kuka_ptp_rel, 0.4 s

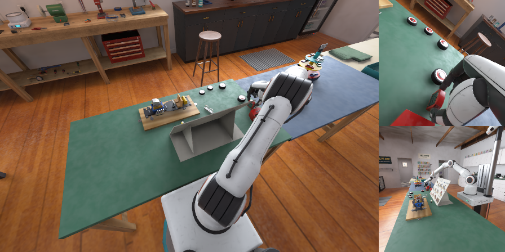R joints 61 49 69 26 60 -102, 520 -567 51, 0 0 -100, 100 2 0, 29, tips 21 31 176, 21 102 178, 9 62 105, -14 57 94, -30 56 85. Torso joints 524. Base. Camera 10 124 733, 56 -24 -79, -39 -92 0

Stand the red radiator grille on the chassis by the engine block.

PTP_REL {A1 0.03, A2 0.14, A3 -0.14, A4 -0.01, A5 0.03, A6 -0.03}
GRIP(11.7)
SET_thumb({thumb_x 1.3, thumb_y 17.4, thumb_z -3.9})
SET_index({index_x 2.4, index_y -16.0, index_z -3.8})
SET_middle({middle_x 0.4, middle_y -0.3, middle_z -7.9})
SET_ring({ring_x 0.1, ring_y 0.4, ring_z -6.7})
SET_little({little_x 0.7, little_y 1.2, little_z -5.3})
